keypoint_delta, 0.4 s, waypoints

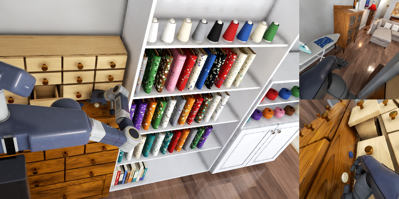R -55 1180 1155, -2 88 47, -100 0 -3, 23, tips 16 20 106, 16 74 108, 6 43 74, -10 40 66, -21 39 60. L -794 796 776, 34 73 60, 91 -9 -41, 96, tips 15 12 123, 21 -106 124, 4 -106 125, -13 -107 122, -28 -104 102. Camera 2270, 15 68 72, 98 -21 0

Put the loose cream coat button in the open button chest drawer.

R498513500506500499497500500t500500500i500500500m500500500r500500500l500500500 L500500500
